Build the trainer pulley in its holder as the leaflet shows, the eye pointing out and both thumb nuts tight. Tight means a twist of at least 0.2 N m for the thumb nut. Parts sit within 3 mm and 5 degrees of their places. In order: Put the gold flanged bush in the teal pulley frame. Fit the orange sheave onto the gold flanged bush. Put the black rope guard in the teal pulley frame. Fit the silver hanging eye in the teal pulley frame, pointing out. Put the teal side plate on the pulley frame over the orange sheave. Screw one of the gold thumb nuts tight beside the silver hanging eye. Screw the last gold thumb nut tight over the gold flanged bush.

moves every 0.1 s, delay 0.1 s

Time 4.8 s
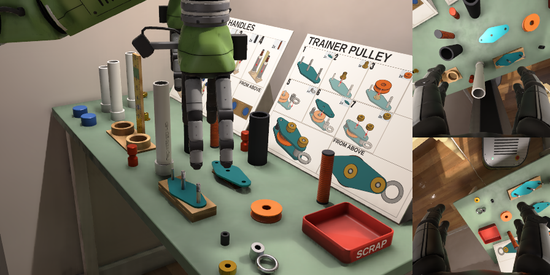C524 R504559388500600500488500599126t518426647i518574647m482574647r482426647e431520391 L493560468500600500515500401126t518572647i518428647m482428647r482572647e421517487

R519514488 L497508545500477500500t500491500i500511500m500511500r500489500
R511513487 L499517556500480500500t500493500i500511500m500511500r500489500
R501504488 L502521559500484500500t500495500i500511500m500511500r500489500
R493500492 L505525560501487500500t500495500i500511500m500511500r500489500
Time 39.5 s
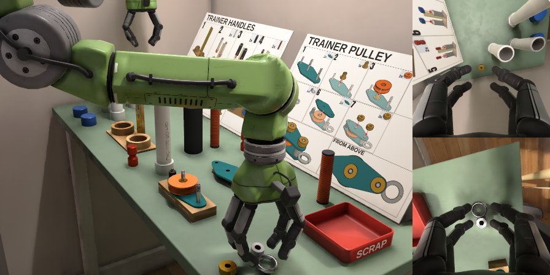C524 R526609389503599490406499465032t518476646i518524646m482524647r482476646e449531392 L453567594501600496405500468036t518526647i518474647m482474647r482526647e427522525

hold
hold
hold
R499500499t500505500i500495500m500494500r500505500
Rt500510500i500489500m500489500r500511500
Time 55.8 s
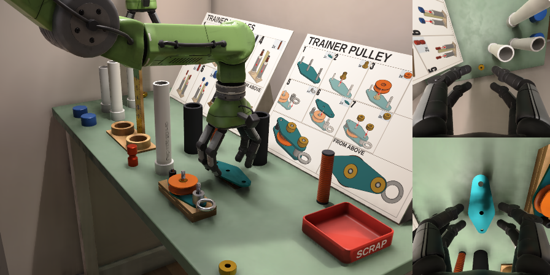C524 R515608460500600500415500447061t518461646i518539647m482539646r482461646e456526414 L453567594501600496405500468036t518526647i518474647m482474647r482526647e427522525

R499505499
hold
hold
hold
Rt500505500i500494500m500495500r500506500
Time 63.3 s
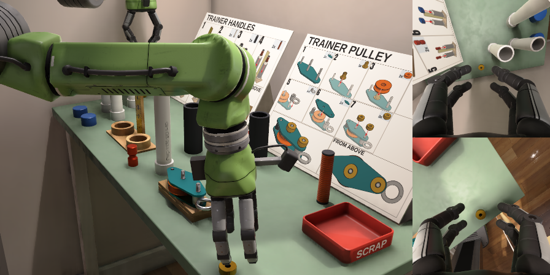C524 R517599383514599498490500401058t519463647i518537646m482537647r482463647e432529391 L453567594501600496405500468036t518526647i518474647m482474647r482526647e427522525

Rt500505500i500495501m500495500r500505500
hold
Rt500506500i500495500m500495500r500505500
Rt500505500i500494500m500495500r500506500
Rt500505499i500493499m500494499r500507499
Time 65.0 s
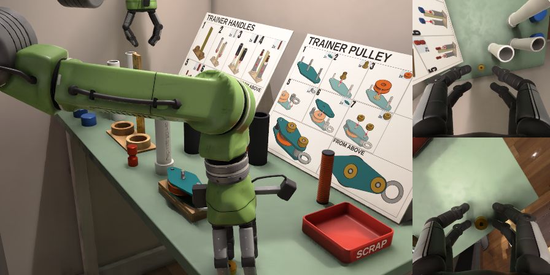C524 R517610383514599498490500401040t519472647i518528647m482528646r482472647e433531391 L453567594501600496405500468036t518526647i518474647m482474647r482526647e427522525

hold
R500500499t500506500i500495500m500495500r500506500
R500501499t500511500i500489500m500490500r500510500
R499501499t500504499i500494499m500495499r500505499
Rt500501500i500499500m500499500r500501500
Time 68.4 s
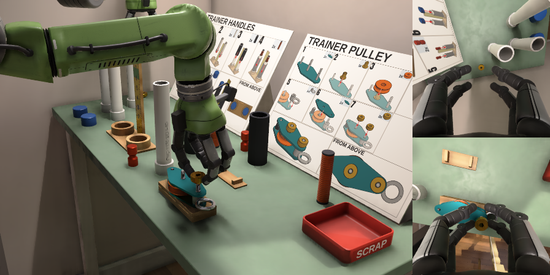C524 R503594428510599510571500430012t519485645i518513645m482519646r482481646e426528391 L453567594501600496405500468036t518526647i518474647m482474647r482526647e427522525

R500506499
R500505499
R500504499
R499503499
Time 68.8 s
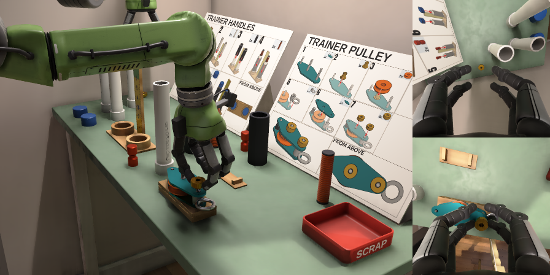C524 R504597428510599510571500430012t519485645i518513645m482519646r482481646e426528391 L453567594501600496405500468036t518526647i518474647m482474647r482526647e427522525

hold
hold
R500500496501525500500
R501500493500549500500
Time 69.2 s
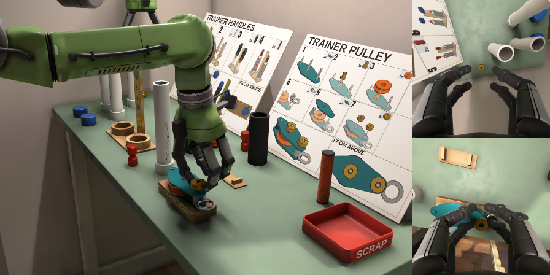C524 R504598428511599510571500430012t519485645i518513645m482519646r482480646e426528391 L453567594501600496405500468036t518526647i518474647m482474647r482526647e427522525

R501500491500562501500
R500499491500563501500
R499499491500563500500
R497500491500562500500
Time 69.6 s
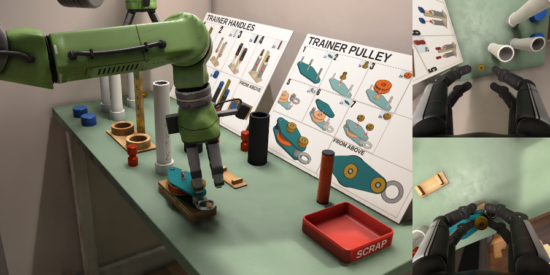C524 R504598425514599501501501400012t519485645i518513645m482519646r482481646e426530391 L453567594501600496405500468036t518526647i518474647m482474647r482526647e427522525

R495500492500562500500
R494500493500563501500
R493500494500563501500
R492500496500563500500
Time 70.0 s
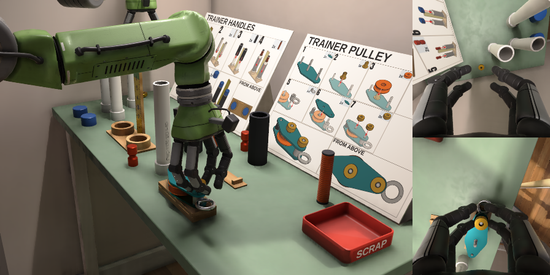C524 R503598422509599490423501436012t519485645i518513645m482519646r482481646e429531393 L453567594501600496405500468036t518526647i518474647m482474647r482526647e427522525

R491500498500562500500
R491499499500562501500
R492500501500563501500
R492500503500563500500
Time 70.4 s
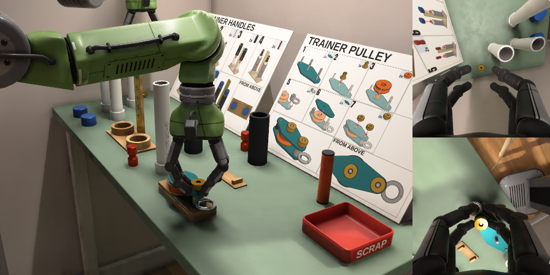C524 R499598421498599487402500519012t519485645i518513645m482519646r482480646e432532394 L453567594501600496405500468036t518526647i518474647m482474647r482526647e427522525

R493500504500562500500
R494500505500562501500
R496499506501562501500
R498500507501563500500
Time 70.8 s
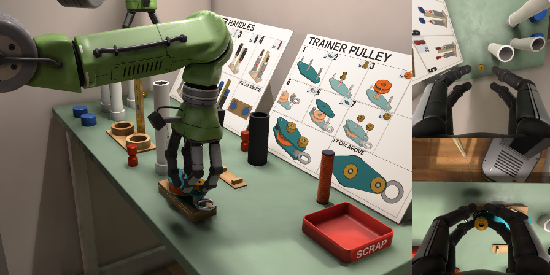C524 R497598423488599494453500588012t519485645i518513645m482519646r482481646e434533395 L453567594501600496405500468036t518526647i518474647m482474647r482526647e427522525

R500500507500563500500
R501499507500562500500
R503499506500562500500
R504500505501563500500
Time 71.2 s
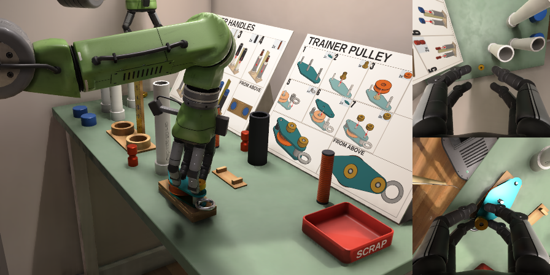C524 R496598426487599504529500596012t519485645i518513645m482519646r482481646e433535394 L453567594501600496405500468036t518526647i518474647m482474647r482526647e427522525

R506500504501563500500
R506500503501559500500
R504499501501538500500
R501500500500516500500
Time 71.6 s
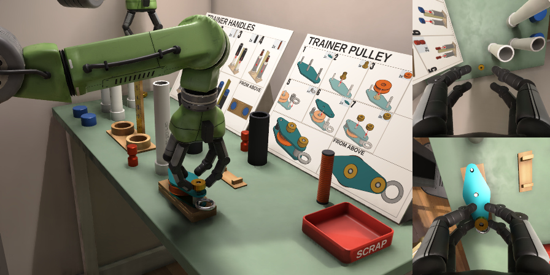C524 R499598429496599513595500530012t519485645i518513645m482519646r482481646e430537393 L453567594501600496405500468036t518526647i518474647m482474647r482526647e427522525

R499500499500503500500
hold
hold
R499499499t500497500i500503500m500497499r500503499
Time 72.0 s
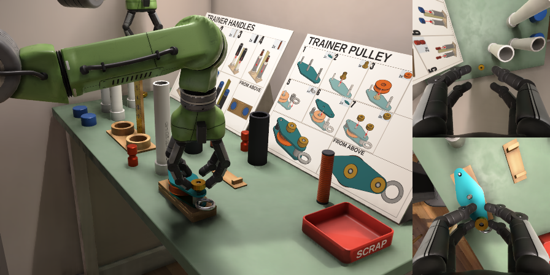C524 R500598429498599514599500516012t519485645i518513645m482519646r482481646e429537392 L453567594501600496405500468036t518526647i518474647m482474647r482526647e427522525

Rt500493501i500508501m500502500r500498500
R499498499t500491502i500511502m500505501r500494501
R499497499t500493501m500505500
R499490499m500504500r500496500
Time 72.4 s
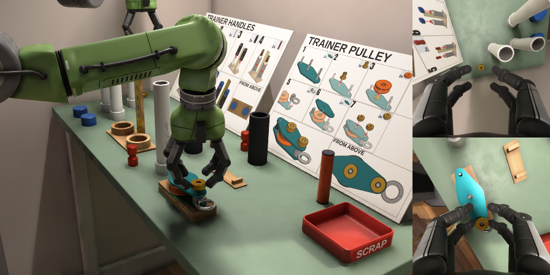C524 R500598429498599514599500516025t519479646i518520646m482522646r482479646e429537392 L453567594501600496405500468036t518526647i518474647m482474647r482526647e427522525

R500484499500499500500m500502500
R500487499
hold
hold
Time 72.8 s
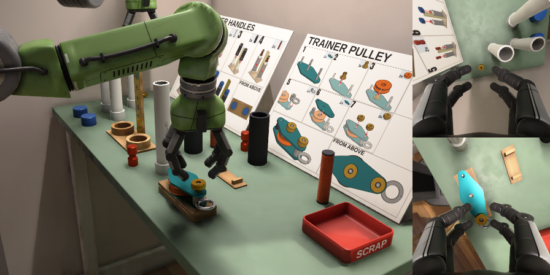C524 R500593429498599514599500517033t519475646i518524647m482525646r482475646e429537393 L453567594501600496405500468036t518526647i518474647m482474647r482526647e427522525

hold
R496500498500475500500t500505500i500495500m500495500r500505500
R493500496500450500500
R493500495500438500500t500505500i500495500m500495500
R494500494500438500500t500505500i500495500m500495500r500505500
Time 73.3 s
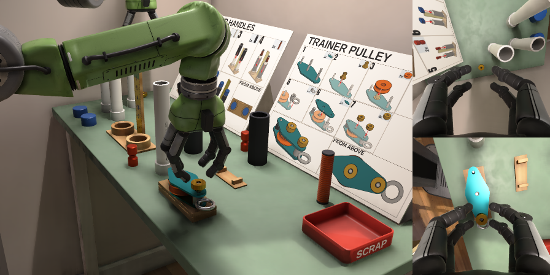C524 R498593429493599512587500549026t519479646i518521647m482522647r482478646e431536393 L453567594501600496405500468036t518526647i518474647m482474647r482526647e427522525

R495500493500437500500t500504500i500495500m500495500r500505500
R496500491500437500500t500501500i500498500m500499500r500501500
R498500491500437500500t500508497i500488496m500488496r500511496
R500499491500437500500t500501500i500499500m500498500r500502500
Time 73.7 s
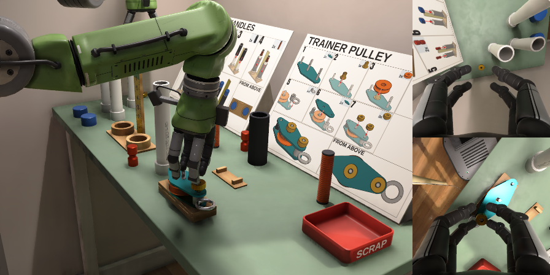C524 R496593426487599504528500596017t519484646i518517647m482517647r482483646e434534394 L453567594501600496405500468036t518526647i518474647m482474647r482526647e427522525

R502499492500437500500t500505498i500492497m500492497r500508497
R504500492500437499500t500497502i500505502m500504502r500497502
R505500493500437499500
R505500495500437500500i500505502
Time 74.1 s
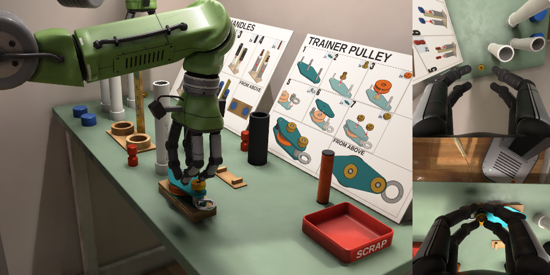C524 R497593422490599491434500575007t519487645i518510645m482511645r482489645e434532395 L453567594501600496405500468036t518526647i518474647m482474647r482526647e427522525

R507499496500437500500r500498501
R507500498500437499500
R507500500500437499500
R506500502500437500500
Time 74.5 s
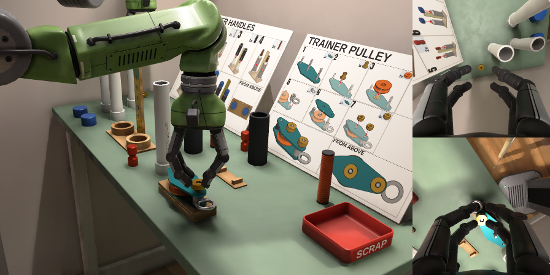C524 R501593421501599486400500495014t519485647i518515647m482515647r482485647e432531394 L453567594501600496405500468036t518526647i518474647m482474647r482526647e427522525

R506499503500437500500
R505499504500438499500
R504499505501438499500
R502500506501441499500
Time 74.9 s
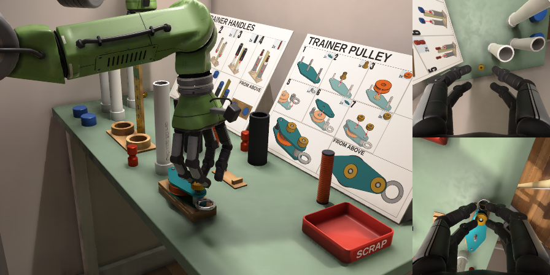C524 R504593423511599492441500419014t519485647i518515647m482515647r482485647e428530392 L453567594501600496405500468036t518526647i518474647m482474647r482526647e427522525

R501504504500462499500
R499508500500489500500
R499507496501522500500
R497503493501548500500
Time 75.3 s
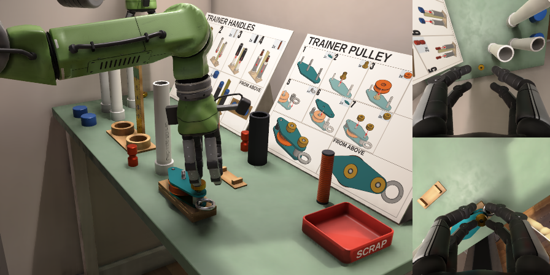C524 R505595425514599499491500400014t519485647i518515647m482515647r482485647e427529392 L453567594501600496405500468036t518526647i518474647m482474647r482526647e427522525

R495503492500561500500
R494503492500564501500
R493503493499564501500r500499501
R492503495499564501500r500498501
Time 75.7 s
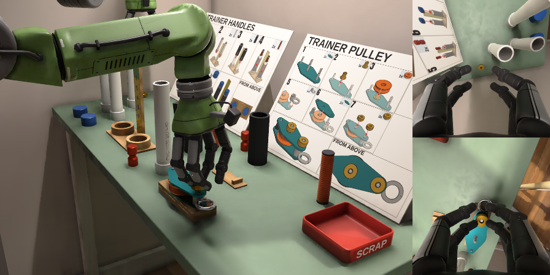C524 R503595422510599491426501433014t519485647i518515647m482516647r482485646e429530393 L453567594501600496405500468036t518526647i518474647m482474647r482526647e427522525

R491503497499564500500m500499500
R490503498499565500500
R490503500500565501500
R491503501500564501500r500497501
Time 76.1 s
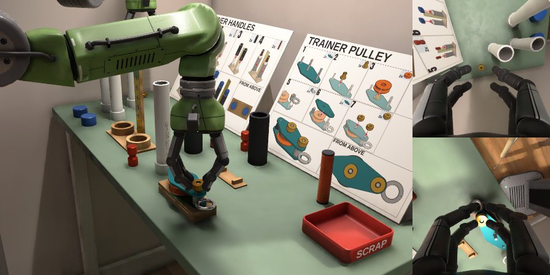C524 R500595421499599487401501516014t519485647i518515647m482516647r482485646e432531394 L453567594501600496405500468036t518526647i518474647m482474647r482526647e427522525

R492503503500564501500
R493503505500565502500m500499500
R494502506500565502500
R496503506500564502500
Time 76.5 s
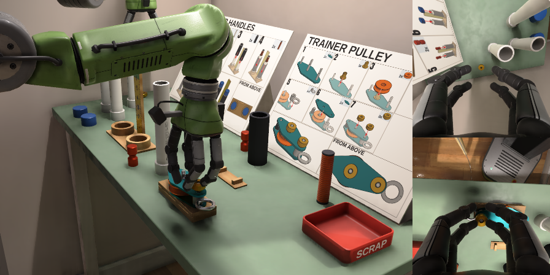C524 R497595423489599494451500587014t519485647i518515647m482516647r482485646e434533395 L453567594501600496405500468036t518526647i518474647m482474647r482526647e427522525

R498503506500564501500r500498502
R499502506500564501500
R501503506500564501500
R502503506501564501500
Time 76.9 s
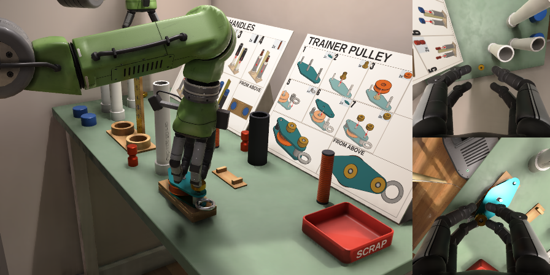C524 R497595427488599505537500593014t519485647i518515647m482515647r482484646e433535394 L453567594501600496405500468036t518526647i518474647m482474647r482526647e427522525

R504503504501564501500
R504503503502560501500
R503503502502540501500r500498502
R500503501501517501500
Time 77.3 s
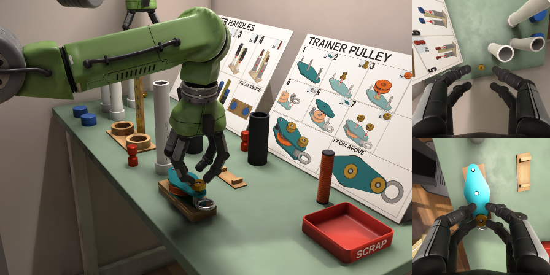C524 R499595429496599513595500532014t519485647i518515647m482515647r482484646e430537393 L453567593501600496405500468036t518526647i518474647m482474647r482526647e427522525

R499503500m500501500
hold
hold
R498498500
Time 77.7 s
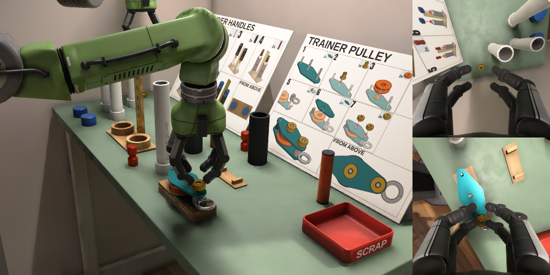C524 R500595429497599513598500517014t519485647i518515647m482515646r482484647e430537393 L453567594501600496405500468036t518526647i518474647m482474647r482526647e427522525

R498494499501497500500
R497494498501478499500r500499500
R494497497500457499500r500501499
R492500495500445500500r500502499
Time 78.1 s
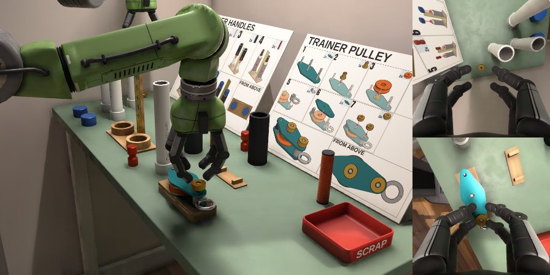C524 R499594429496599514596500529014t519485647i518515647m482516647r482483648e430537393 L453567594501600496405500468036t518526647i518474647m482474647r482526647e427522526

R493499494500442500500
R495499493500442500500r500501499
R496500493500442500500
R498500492500442500500
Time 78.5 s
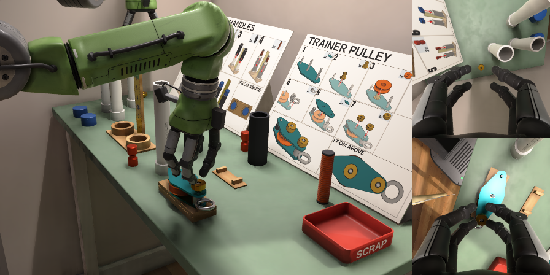C524 R497594427488599507546499589014t519485647i518515647m482516647r482484647e433535394 L453567594501600496405500468036t518526647i518474647m482474647r482526647e427522525

R499500492500442500500
R501500492500442500500
R502500492499442500500
R503499493499442500500
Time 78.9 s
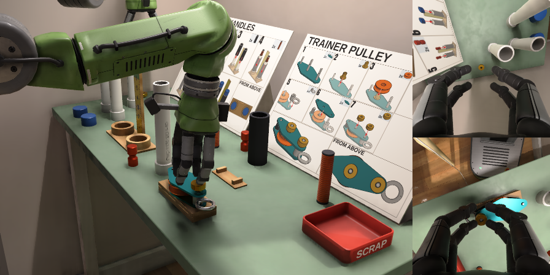C524 R497594424487599496466499594014t519485647i518515647m482516647r482485646e434533395 L453567594501600496405500468036t518526647i518474647m482474647r482526647e427522525

R504499494500442500500
R505500495500443500500
R506500496500443499500
R507500498500442499500
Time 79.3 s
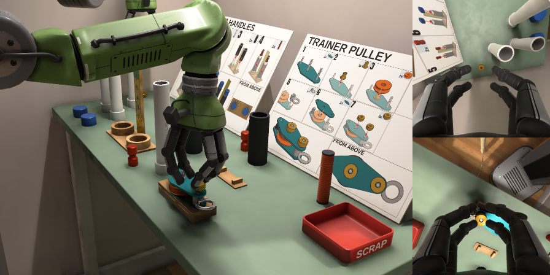C524 R499594421494599487408500540014t519485647i518515647m482516647r482485646e433532395 L453567594501600496405500468036t518526647i518474647m482474647r482526647e427522525

R507499500500442500500
R506500501500443500500
R506500502501443500500
R505500503501442499500
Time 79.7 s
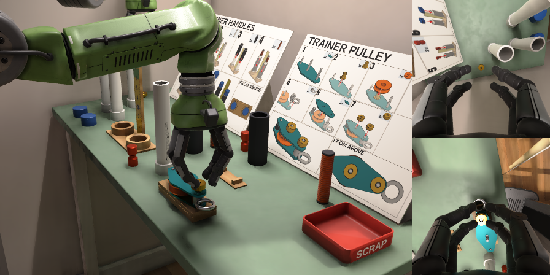C524 R502594422505599487408500460014t519485647i518515647m482516647r482485646e431531394 L453567594501600496405500468036t518526647i518474647m482474647r482526647e427522525

R504499505501442499500
R502499506500443499500
R502500506500447499500
R500504503500465500500
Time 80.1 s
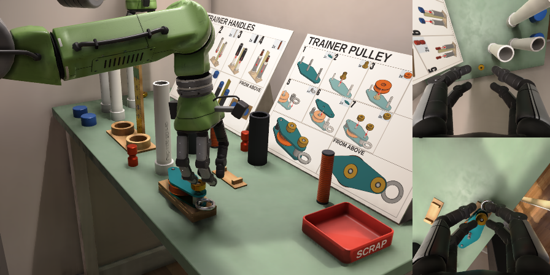C524 R504594424513599496467500406014t519485647i518515647m482516647r482485646e427530392 L453567594501600496405500468036t518526647i518474647m482474647r482526647e427522525

R499507500501490500500
R498507496501522500500
R498503493500548500500
R496502492500561500500
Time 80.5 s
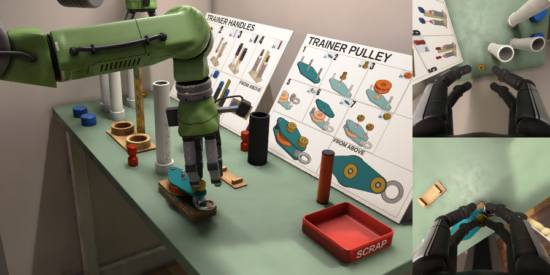C524 R505595425514599499485501401014t519485647i518515647m482516646r482485646e427530392 L453567594501600496405500468036t518526647i518474647m482474647r482526647e427522525

R494502492500564500500m500499501
R492502494500564500500
R491503495500564501500r500500501
R491503497500564501500r500500501
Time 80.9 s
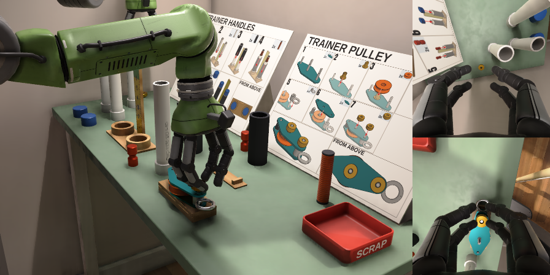C524 R503595422508599489415501447014t519485647i518515647m482516646r482485646e429531393 L453567594501600496405500468036t518526647i518474647m482474647r482526647e427522525

R491503498499564501500
R491503501499565501500
R491503502499565501500
R492503504500564501500
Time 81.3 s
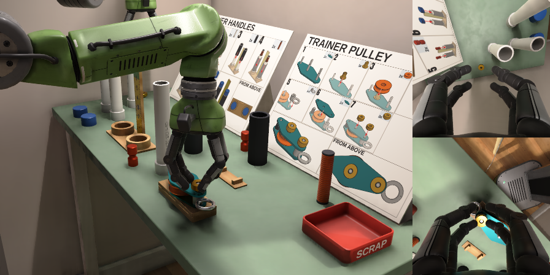C524 R499595421496599488406500533014t519485647i518515647m482516647r482485647e433532395 L453567594501600496405500468036t518526647i518474647m482474647r482526647e427522525

R493503505500564501500m500499500
R494503505500564501500
R495503506500564501500
R497503507500564501500
